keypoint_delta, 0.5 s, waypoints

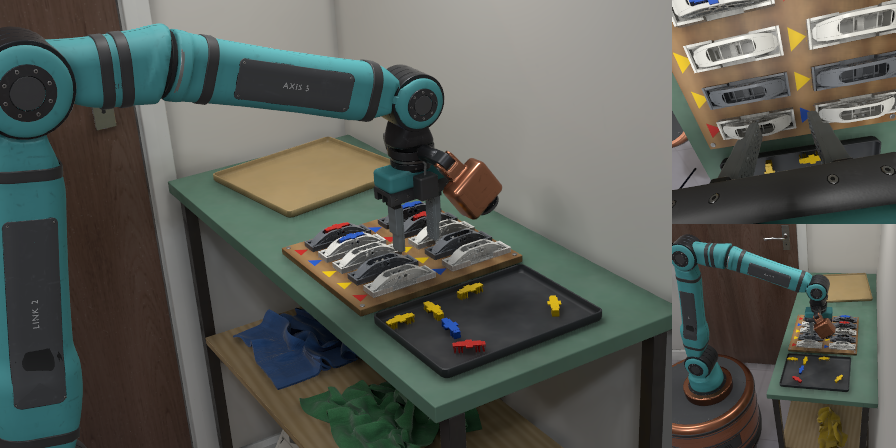R 64 688 1481, 0 100 1, 86 0 51, 53. Camera 761, -4 40 91, 100 9 0

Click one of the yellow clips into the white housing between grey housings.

R572533429501501496500501499
